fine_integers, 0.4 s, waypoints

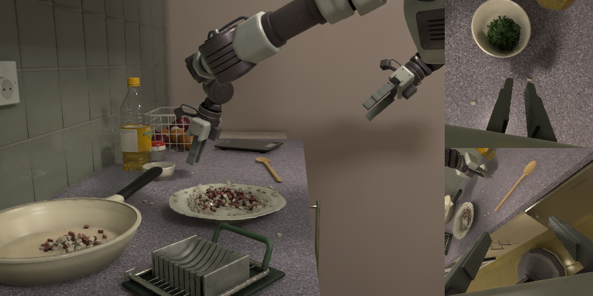R 430 -124 178, 37 64 -67, 58 -72 -37, 104. L 638 339 40, 29 22 -93, 62 -78 1, 20. Camera -456 853 318, 86 -48 -19, -49 -87 -1
43005,-12411,17758,-23573,-6289,-7701,10367,63750,33895,4018,-28087,-9880,-5419,2039

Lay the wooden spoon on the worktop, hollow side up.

42920,-12451,17798,-23571,-6289,-7702,10367,66409,33335,3739,-27734,-10609,-5151,2039
